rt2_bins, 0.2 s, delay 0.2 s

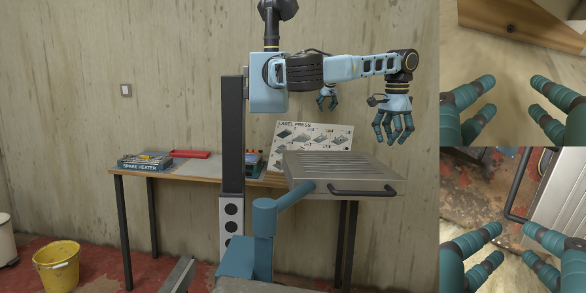R 387 -385 1216, 0 0 -100, -35 94 0, 21, tips 19 -18 131, 19 18 131, -19 18 131, -19 -18 131. L 396 502 1197, -3 32 -95, -100 -8 0, 36, tips 19 26 131, 19 -26 131, -19 -26 131, -19 26 131. Base. Camera -17 -1321 1426, -11 96 -25, 99 11 -2

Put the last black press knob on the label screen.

0 128 128 128 128 128 128 209 128 128 128 128 128 128 128 128 128 128 128 128 128 128 128 128 128 128 172 128 128 128 128 128 128 128 128 128 128 128 128 128 128 128
